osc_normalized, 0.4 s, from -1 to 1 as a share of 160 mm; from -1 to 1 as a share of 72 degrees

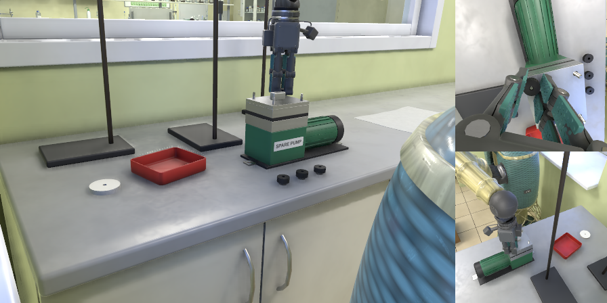R 734 -344 167, 0 0 -100, -86 52 0, 22. Camera 33 302 320, 77 -54 -32, -57 -82 2

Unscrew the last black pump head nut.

[0.000, 0.001, -0.002, -0.001, -0.004, 0.327, 1.00]
